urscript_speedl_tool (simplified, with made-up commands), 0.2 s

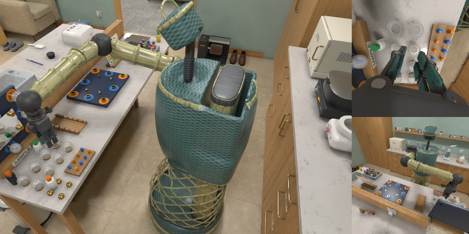R -561 873 726, 0 100 -1, 87 0 -50, 30. Base. Camera 1015, 2 70 71, 100 -2 0

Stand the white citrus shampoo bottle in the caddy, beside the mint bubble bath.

speedl(in_tool([0.000, 0.000, 0.000, 0.00, 0.00, 0.00]), a=5)
rq_move(186)
set_base([0.000, 0.000, 0.53])
